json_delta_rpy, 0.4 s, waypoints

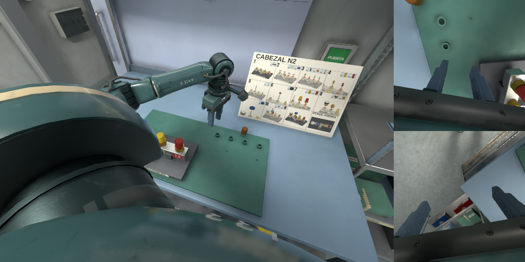R 358 -214 330, 0 0 -100, 0 100 0, 110. L 457 362 132, -2 0 -100, -99 -14 2, 39. Base. Head 47 46. Camera 84 59 558, 47 51 -72, 73 -68 0

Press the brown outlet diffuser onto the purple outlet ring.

{"right": {"position": {"x": 0.0, "y": -0.2, "z": -0.2}}, "left": {"position": {"x": 120.1, "y": -74.6, "z": -52.0}, "rotation": {"roll": 0.4, "pitch": -0.2, "yaw": -0.1}}, "base": {"forward": 0.1, "left": 0.0, "turn_left": 0.0}}
